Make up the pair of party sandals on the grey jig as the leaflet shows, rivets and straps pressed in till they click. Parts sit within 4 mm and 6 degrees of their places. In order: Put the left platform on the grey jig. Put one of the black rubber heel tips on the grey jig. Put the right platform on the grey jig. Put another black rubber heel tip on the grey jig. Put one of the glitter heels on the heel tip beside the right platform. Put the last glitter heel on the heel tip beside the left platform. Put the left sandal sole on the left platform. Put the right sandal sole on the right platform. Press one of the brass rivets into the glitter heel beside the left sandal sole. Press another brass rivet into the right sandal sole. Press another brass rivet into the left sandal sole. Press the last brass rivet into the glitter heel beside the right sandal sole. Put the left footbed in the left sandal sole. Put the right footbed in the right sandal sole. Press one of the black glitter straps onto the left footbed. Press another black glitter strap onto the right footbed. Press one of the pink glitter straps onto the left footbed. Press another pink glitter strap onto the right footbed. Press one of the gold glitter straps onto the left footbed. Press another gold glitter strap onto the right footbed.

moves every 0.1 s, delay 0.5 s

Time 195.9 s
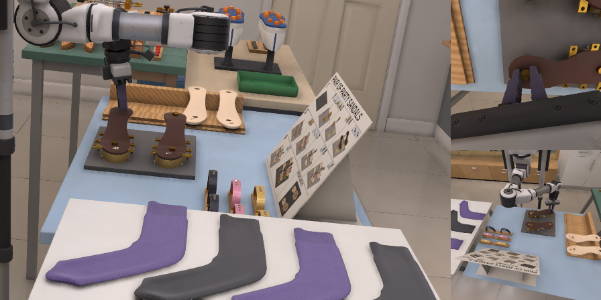C520 R448643724515599504530500405015e501571656

R500501500
R500502500
R500503500
R500503500
R500503500
R500504500
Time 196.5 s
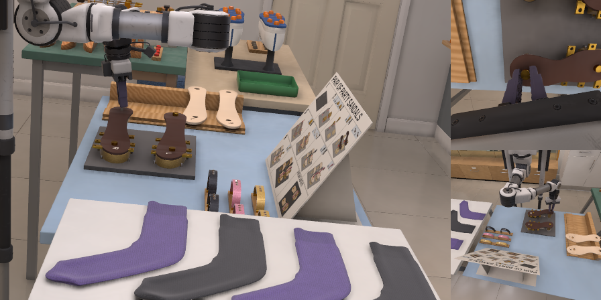C520 R448641724515599505530500405015e501570655

R500505500
R500506500
R500507500
R500508500
R500509500
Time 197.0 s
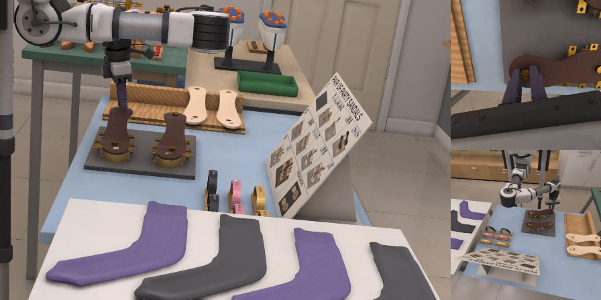C520 R448642724515599504530500405015e501571656

hold
hold
R500503500
R500499499
R501498499
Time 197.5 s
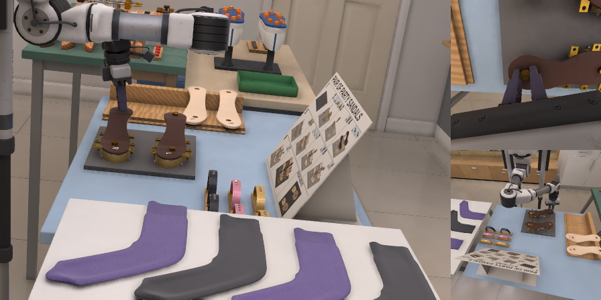C520 R448644724515599505530500405015e501572656

R500499500
hold
R500500500
hold
R500499500
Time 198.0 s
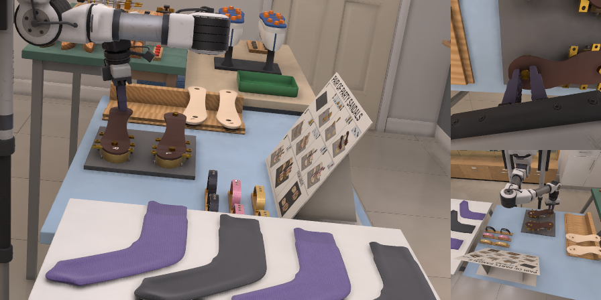C520 R448644723515599505530500405015e501572656

R500498500
hold
hold
hold
R500496500
R500493500
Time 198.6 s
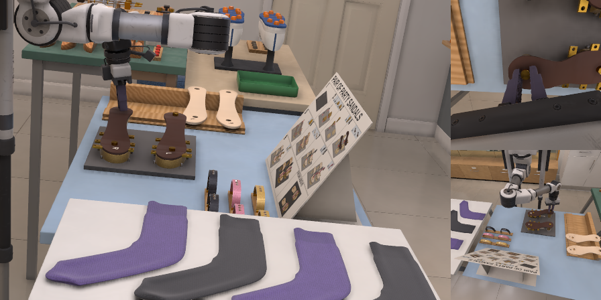C520 R448643723515599505530500405015e501571656

R500494500
hold
hold
hold
R500491501
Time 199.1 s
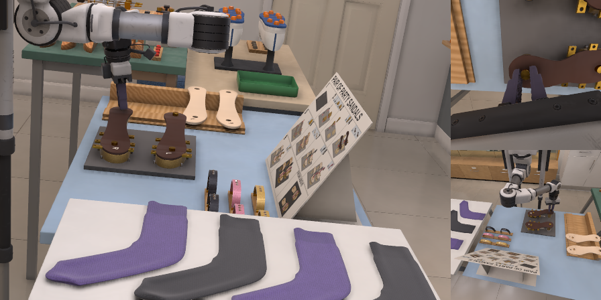C520 R448642723515599505530500405015e501571655

R502483505499500501500
R508486519499500503500
R514494533498500505500
R517503541498500507500
R518510543498500507500
R517517541499499506500
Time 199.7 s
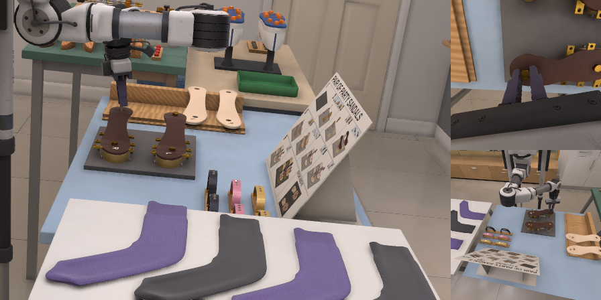C520 R448639724515599505530500405015e501569655

R514524536499500505500
R509531521500500503500
R503535508
R501536501
R500535500500500500500
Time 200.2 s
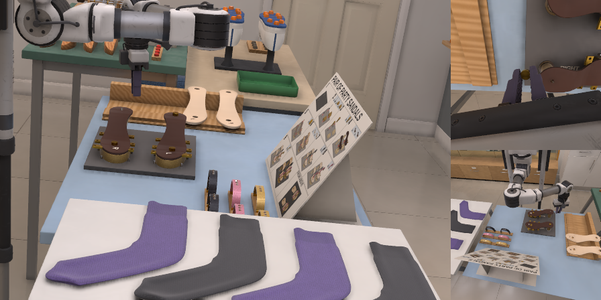C520 R456637741505600501530499405015e501571663

R500529500
R499522500e498515501
R499514500
R500509500
hold
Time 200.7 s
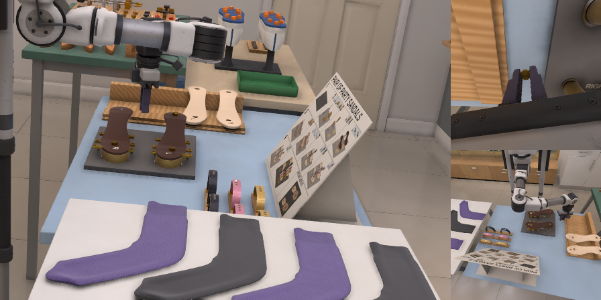C520 R460654750500600500531500405015e499581670

R500502500
hold
hold
hold
hold
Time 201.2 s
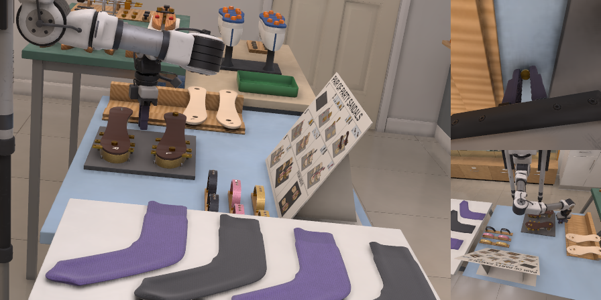C520 R460665751500600500531500405015e499587671

R500500500500500500514
hold
hold
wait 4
R500499500
R500498500
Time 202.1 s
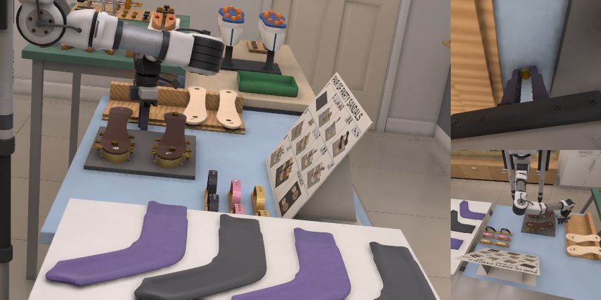C520 R460665751500600500531500405024e499587671

hold
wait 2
R499500499
R499500499500500500478
hold
hold
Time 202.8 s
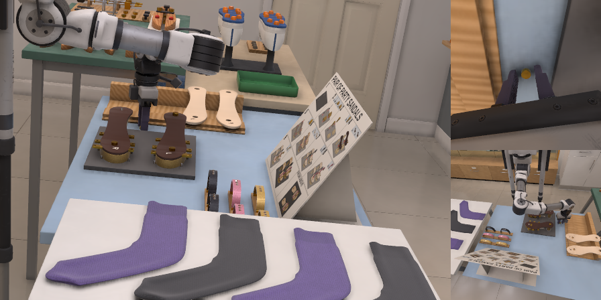C520 R460665751500600500531500405029e499587671

hold
hold
hold
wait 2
R500489500
R500476500
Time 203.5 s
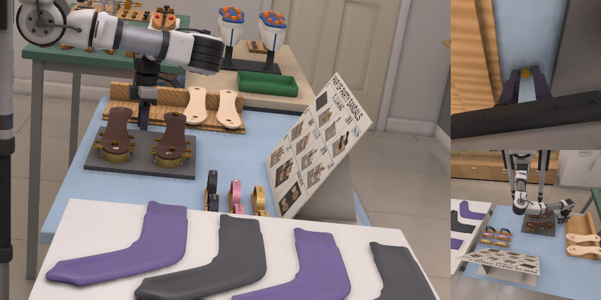C520 R460665750500600500531500405016e499587671

R500464500
R499458498
R496457492
R492460482
R486470468
R480480456
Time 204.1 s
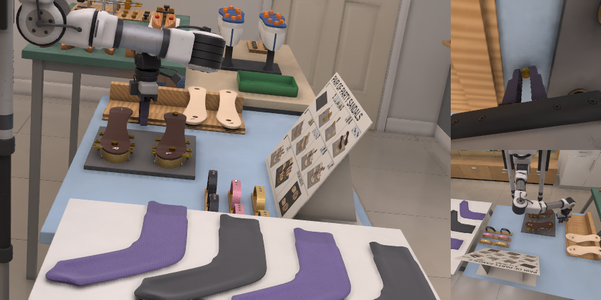C520 R460660750500600500531500405015e499584670

R478489451
R479496454
R486508469
R494516486e501512492
R498513496
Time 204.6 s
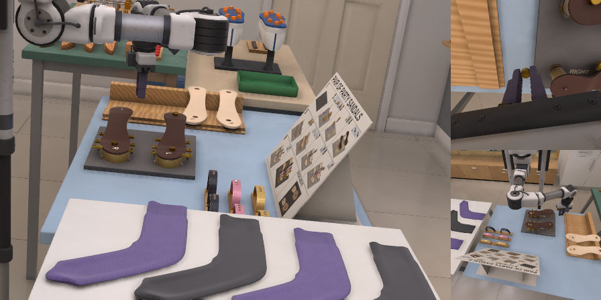C520 R456639743500600500530500405015e501573664

hold
hold
hold
hold
hold
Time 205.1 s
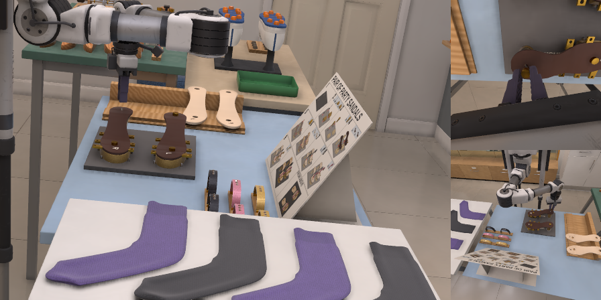C520 R447639724500600500530500405015e501573651

R501503500
R501505501
R501505501
R500504500
R500504500
R500504500
R500504500
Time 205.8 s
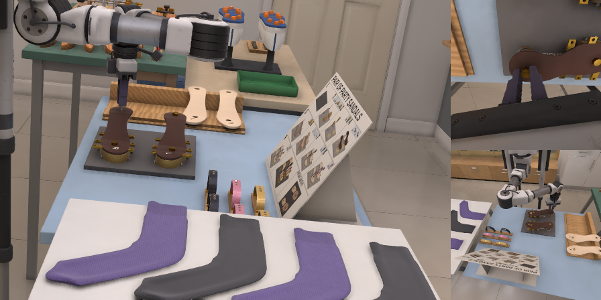C520 R447641724500600500530500405015e501574651

R500505500
R500505500
R500506500
R500507500
hold
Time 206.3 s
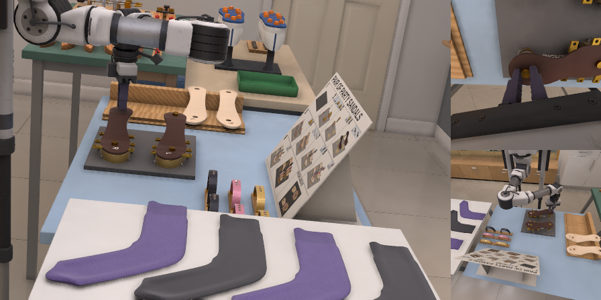C520 R447643724500600500530500405015e501576651

hold
hold
R500502499
R500499499
R500498500
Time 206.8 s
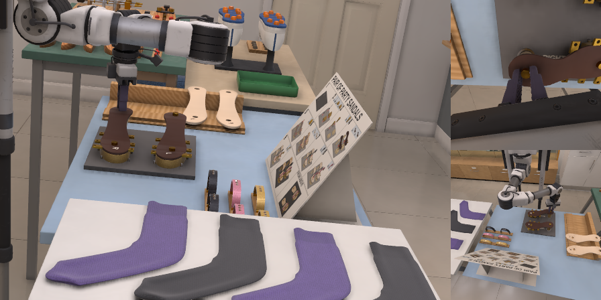C520 R447644724500600500531500405015e501576651

hold
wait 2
R500501500
R500502500500500500514
hold
hold
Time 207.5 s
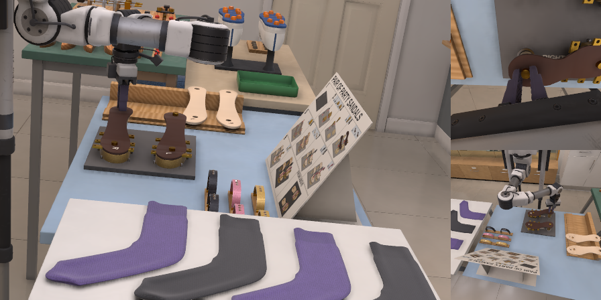C520 R447644724500600500530500405015e501576651

hold
R500498500
R500489500
R502479502500498500500
R512478515500490500500
R525483529500480500540
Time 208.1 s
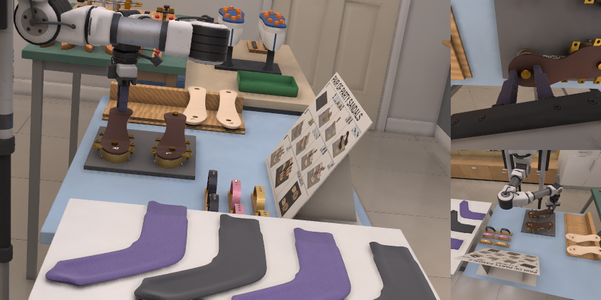C520 R447644724500600500530500405029e501576651

R532493538500474500540
R535502542500472500540
R536507543500471500540
R536509543500471500540
R535510543501471500537
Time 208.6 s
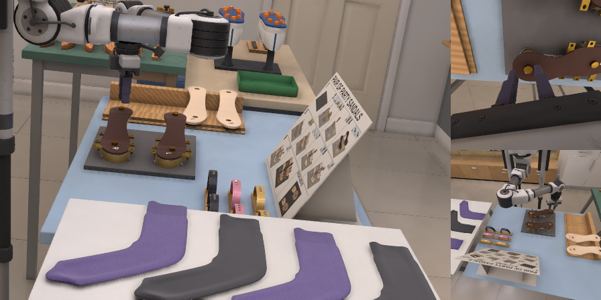C520 R450637726500600500537500407029e501572652

R535510543501471499500
R536511542501471499500
R536512542501472499500
R534516541501473500500
R531519537501475500500
